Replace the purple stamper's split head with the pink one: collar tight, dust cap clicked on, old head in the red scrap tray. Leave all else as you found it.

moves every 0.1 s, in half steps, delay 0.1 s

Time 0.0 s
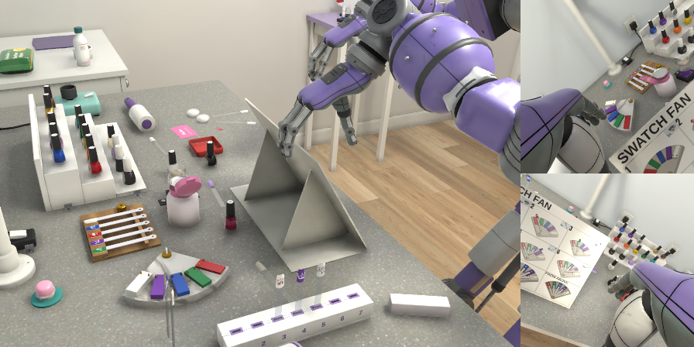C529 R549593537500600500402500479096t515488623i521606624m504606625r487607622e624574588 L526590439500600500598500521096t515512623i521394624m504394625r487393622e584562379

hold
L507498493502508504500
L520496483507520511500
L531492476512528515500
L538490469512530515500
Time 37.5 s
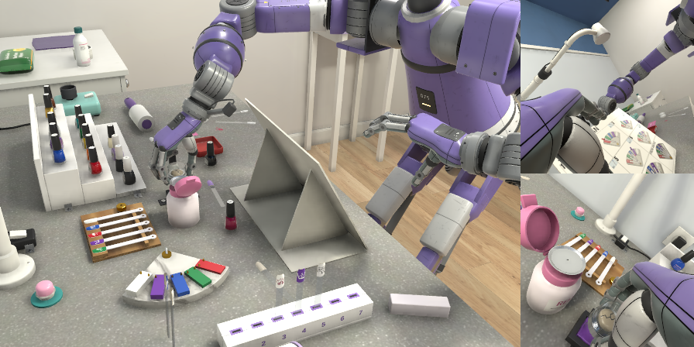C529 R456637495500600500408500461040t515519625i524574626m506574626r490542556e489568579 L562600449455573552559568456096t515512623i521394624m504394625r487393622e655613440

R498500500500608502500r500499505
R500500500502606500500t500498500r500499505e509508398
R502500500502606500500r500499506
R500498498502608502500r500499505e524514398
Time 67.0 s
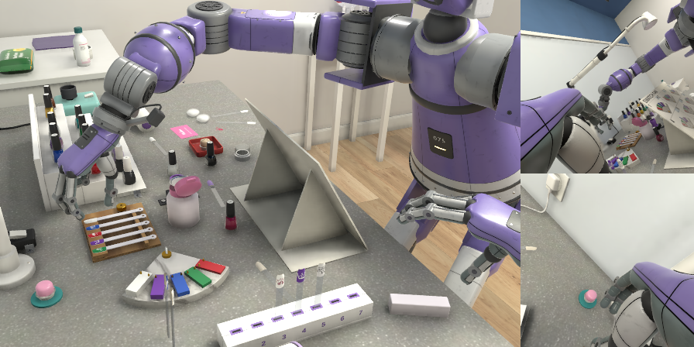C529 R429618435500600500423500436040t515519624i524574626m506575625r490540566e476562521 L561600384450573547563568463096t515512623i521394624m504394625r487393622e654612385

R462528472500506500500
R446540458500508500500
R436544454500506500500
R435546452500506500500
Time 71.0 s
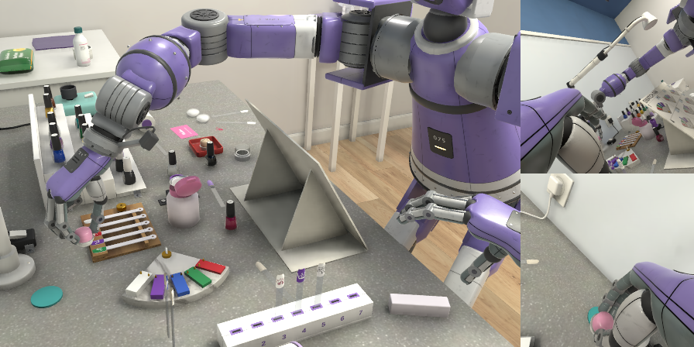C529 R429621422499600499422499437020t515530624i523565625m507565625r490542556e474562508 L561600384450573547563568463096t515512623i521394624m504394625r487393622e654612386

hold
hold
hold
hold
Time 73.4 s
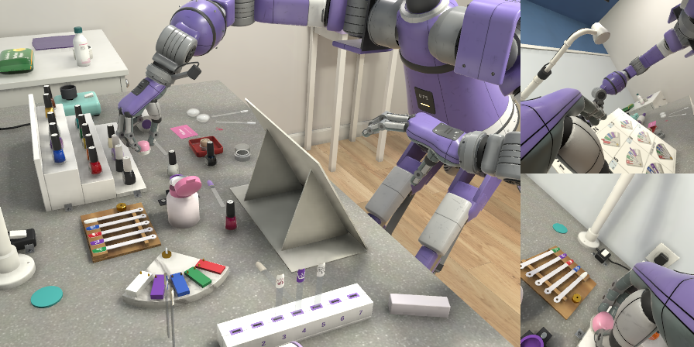C529 R438620501500600500417500444019t514530624i524564625m507565625r490543555e489561584 L562600450455573552559568456096t515512623i521394624m504394625r487393622e655613441

hold
hold
hold
R518508500
R538514499
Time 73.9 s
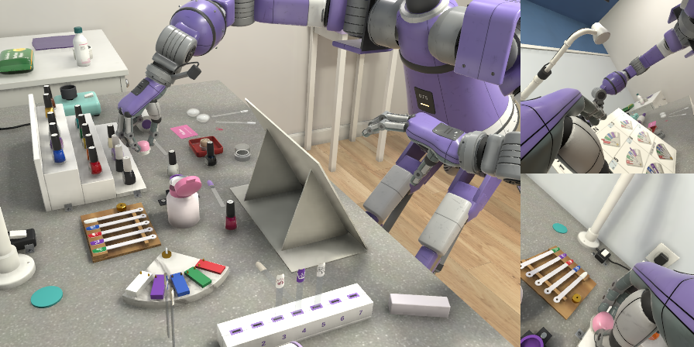C529 R438620501500600500417500444019t514530624i524564625m507565625r490543555e489561583 L562600450455573552559568456096t515512623i521394624m504394625r487393622e655613441

R552522499
R554524497
R546524498
R534518500
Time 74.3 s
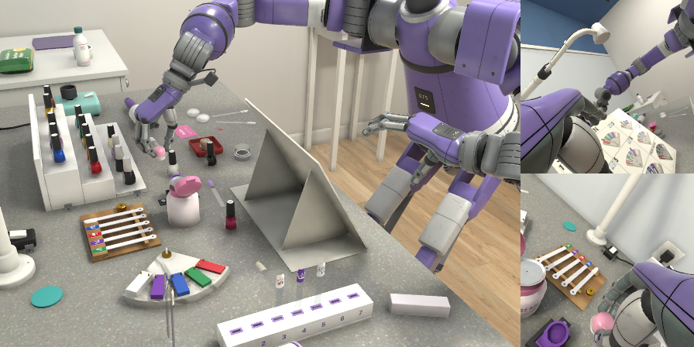C529 R446623501500600500417500444019t514530624i524564625m507565625r490543555e489563587 L562600450455573552559568456096t515512623i521394624m504394625r487393622e655613441

R518510500
R506504499
hold
Rt502509497
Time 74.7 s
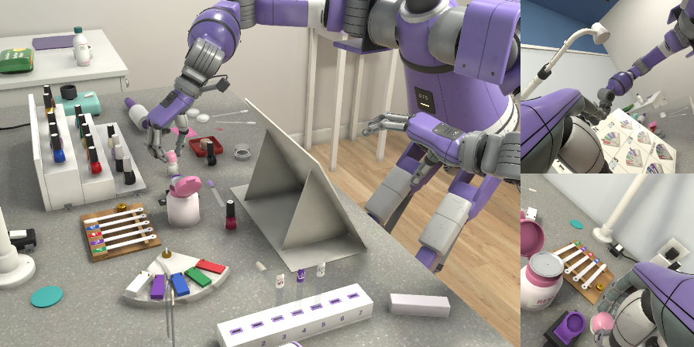C529 R452627501500600500417500444019t514530624i524564625m507565625r490543555e489564588 L562600450455573552559568456096t515512623i521394624m504394625r487393622e655613441

hold
R503502496
R505504493
R507504491
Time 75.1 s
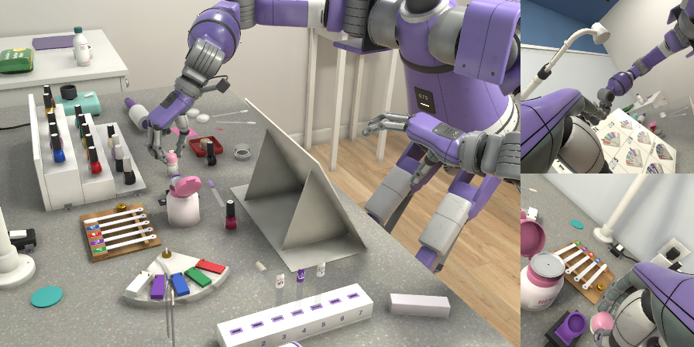C529 R453627500500600500417500444019t515530624i524564625m507565625r490543555e489564587 L562600450455573552559568456096t515512623i521394624m504394625r487393622e655613441

R507504491
R507506491
R505506491
R505504491
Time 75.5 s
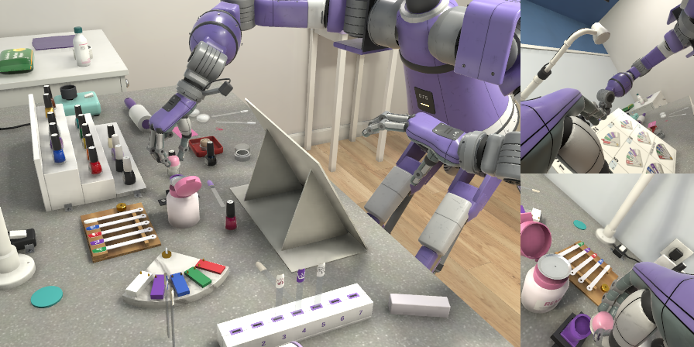C529 R454628498500600500417500444019t515530623i524564625m507565625r490543555e489564586 L562600450455573552559568456096t515512623i521394624m504394625r487393622e655613441

R505504493
R505506493
R505508491
R505508491e499496492
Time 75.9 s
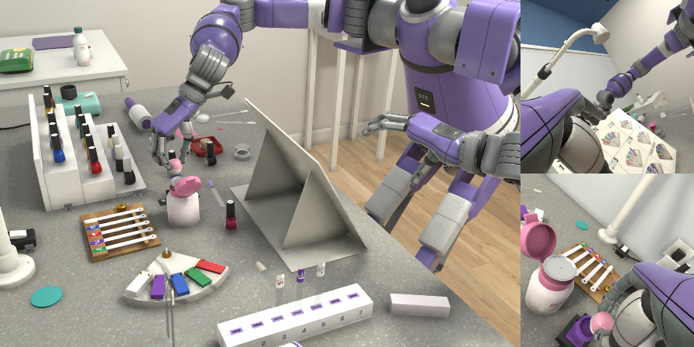C529 R455629497500600500417500444019t515530623i524564625m507565625r490543555e489565584 L562600450455573552559568456096t515512623i521394624m504394625r487393622e655613441

R505508493
R505506493
R503510496
R502510498
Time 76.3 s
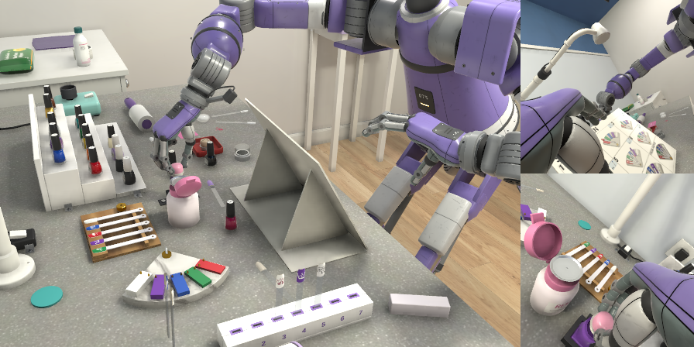C529 R456631495500600500417500444019t515530623i524564625m507565625r490543555e489565582 L562600450455573552559568456096t515512623i521394624m504394625r487393622e655613441

R500510500t500508498
R500512500
R500512500
R500510500t501509498i499494498m499495498
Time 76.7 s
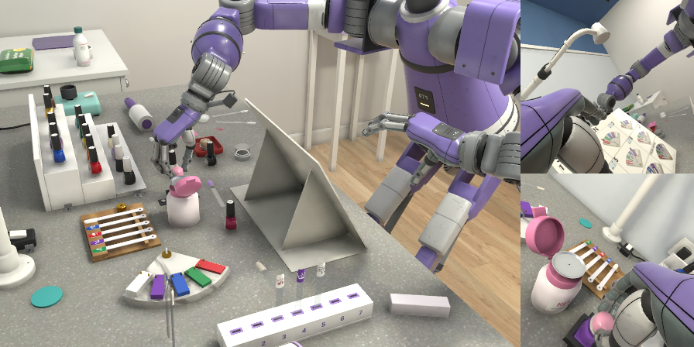C529 R456633495500600500417500444019t515530624i524564625m507565625r490543555e489566582 L562600450455573552559568456096t515512623i521394624m504394625r487393622e655613441

R500506500
hold
hold
R500500500t501508498i499496499m500497499
Rt500503500i500498500m500499500
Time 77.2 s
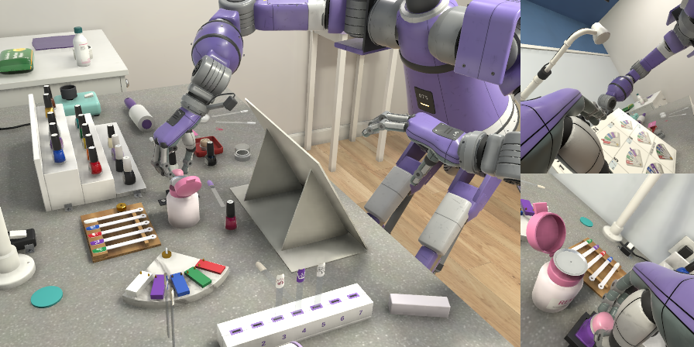C529 R456634495500600500417500444019t515530624i524564625m506564625r490543555e489567582 L562600450455573552559568456096t515512623i521394624m504394625r487393622e655613441

Rt500499500i500501500m500501500
Rt500499500i500501500m500501500
Rt500498500i500502500m500502500
Rt500498500i500502500m500503500
Rt500495500i500505500m500505500r500499501
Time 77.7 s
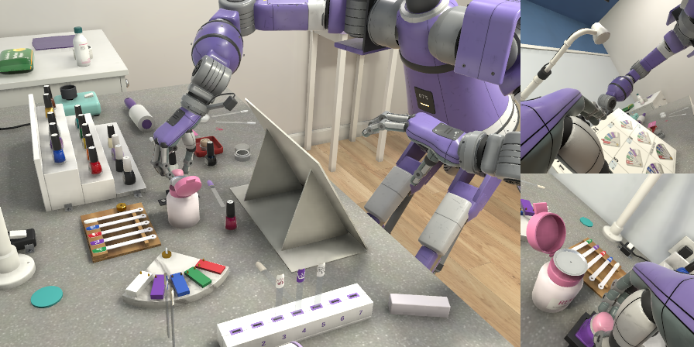C529 R456634495500600500417500444023t514528624i524565625m506566625r490543555e489567582 L562600450455573552559568456096t515512623i521394624m504394625r487393622e655613441

Rt500493500i500508500m500507500r500499505
Rt501493500r500498507
Rm500504500r500497507
Rr500499505
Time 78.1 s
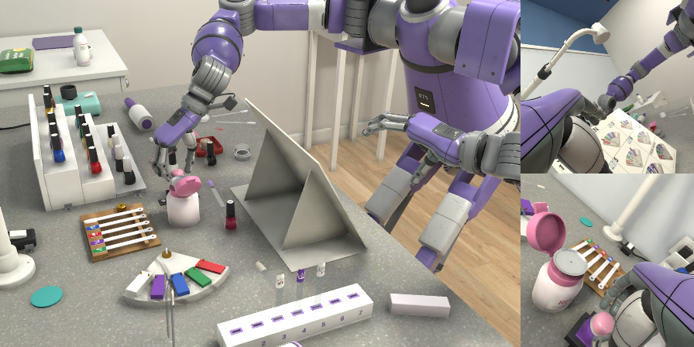C529 R456634495500600500417500444037t515521624i524573625m506573625r490542560e488567582 L562600450455573552559568456096t515512623i521394624m504394625r487393622e655613441

Rr500500503
Rr500500502
R500498500
R500494500t500498500i500503500m501502500
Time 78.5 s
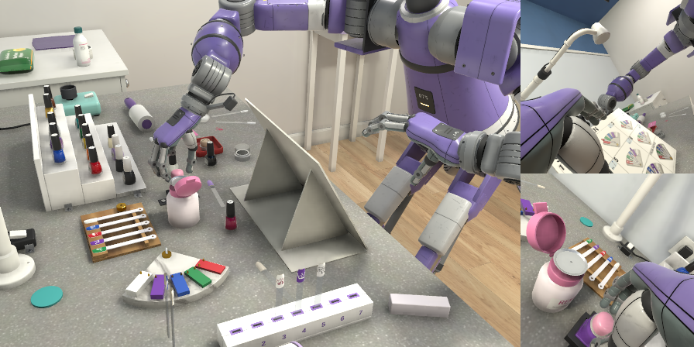C529 R456634495500600500417500444040t515519624i524574625m506575625r490540565e488567582 L562600450455573552559568456096t515512623i521394624m504394625r487393622e655613441

R500478500500492500500t500493500i500508500m501507500
R502458504500484500500
R513444523500480500500m500505500
R526440545500480500500e514468567
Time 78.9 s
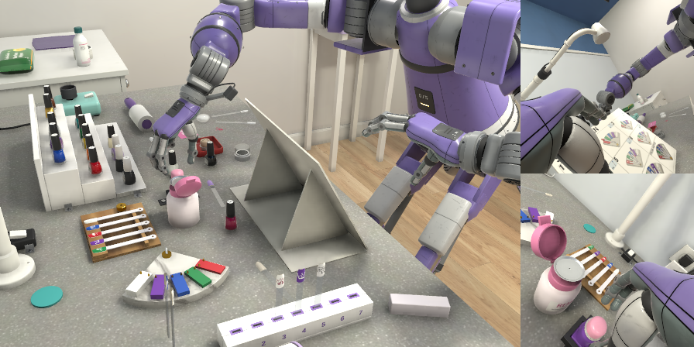C529 R457628496500600500422500438053t515513624i524581625m507581625r490540566e489565584 L562600450455573552559568456096t515512623i521394624m504394625r487393622e655613441

R537454570500478500500
R545478583500478500500
R550494591500478498500
R549498589500480498500
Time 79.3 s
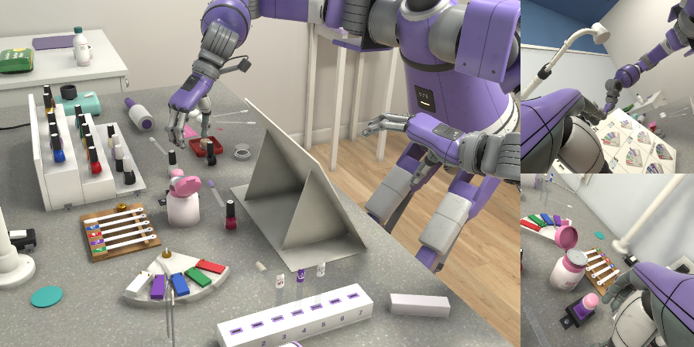C529 R464620509499600500431499427055t515512624i524582625m507582625r490540566e494561601 L562601450455573552559568457096t515512623i521394624m504394625r487393622e655612442

R552500592502480498500
R552502592502478498500
R549512589500478498500
R549524587500480498500
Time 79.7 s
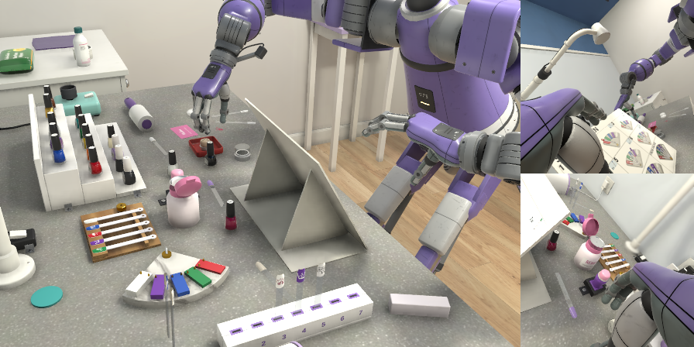C529 R475620528499600500443499418055t515512624i524582625m507582625r490540566e505563622 L562600450455573552559568457096t515512623i521394624m504394625r487393622e655612442

R542538575502480500500e570520562
R534550562502480500500e558518543
R524552543500480498500e537512526
R515544526500480498500e520504514
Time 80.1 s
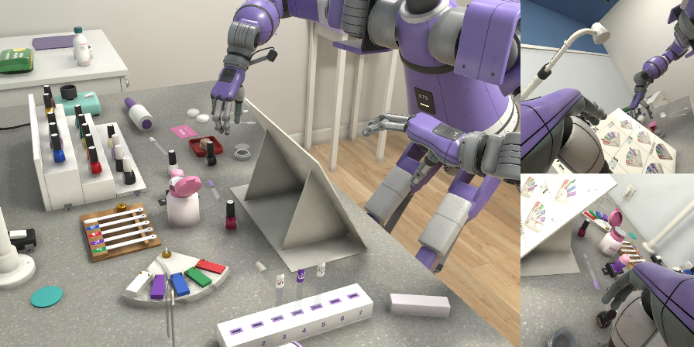C529 R485629546499600500458499409055t515512624i524582625m507582625r490540566e520567636 L562600450455573552559568456096t515512623i521394624m504394625r487393622e655613441

R508530515502486500500
hold
hold
hold
R511520495500500498500
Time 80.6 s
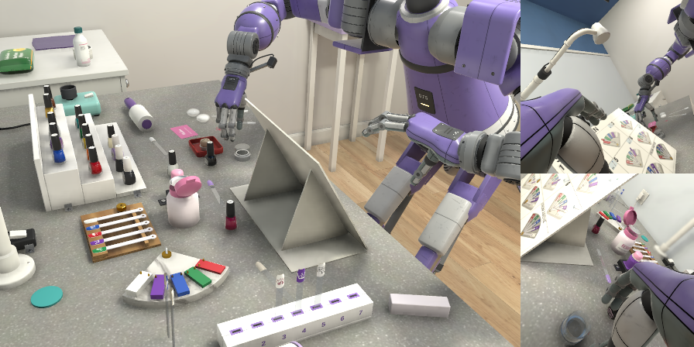C529 R486634549499600500466500406055t515512624i524582625m507582625r490540566e523568637 L562600450455573552559568456096t515512623i521394624m504394625r487393622e655613441

R525542491
R525554491
R517556494t500504500i500497500m500498500
R510548497t500510500i500491500m500492500
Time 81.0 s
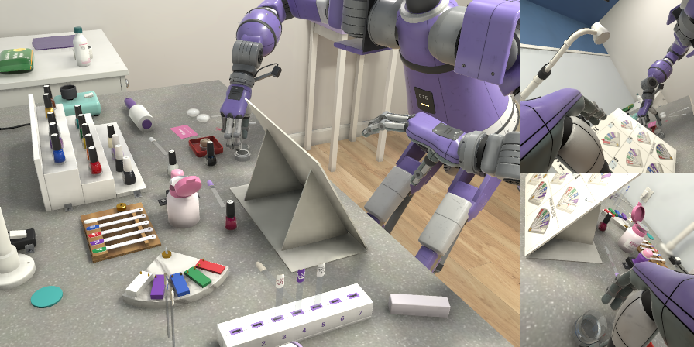C529 R490641547500600500466500406055t515512624i524582625m507582625r490540566e521568636 L562600450455573552559568456096t515512623i521394624m504394625r487393622e655613441

R504534498t500512500i500488500m500488500
R502518500t500501500i499500500m500499500
Rt500505500i499499500m500499500
R500502502t501511498i499496499m500497499r500500497
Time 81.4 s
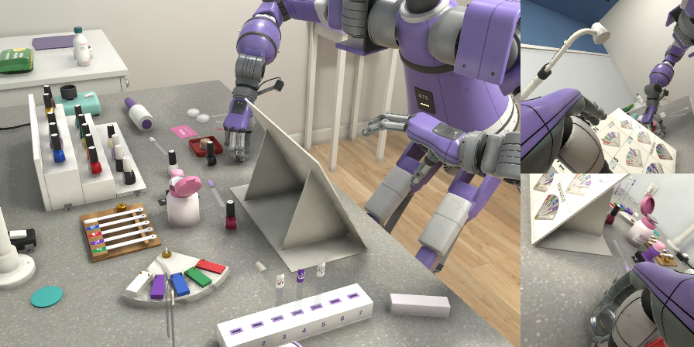C529 R491649546500600500466500406038t515520624i524573625m506574625r490540566e518568634 L562600450455573552559568456096t515512623i521394624m504394625r487393622e655613441

Rt501518496i499491498m499492498
Rr500500497
Ri499491499m500491498r500500497
hold
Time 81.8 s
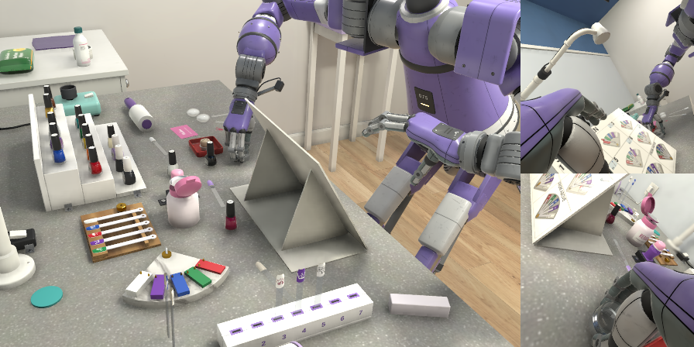C529 R491649547500600500466500406035t515524624i523573625m506575625r490540563e518568634 L562600450455573552559568456096t515512623i521394624m504394625r487393622e655613441

Rr500501497
Rt501515497r500501497
hold
R500496500r500501498
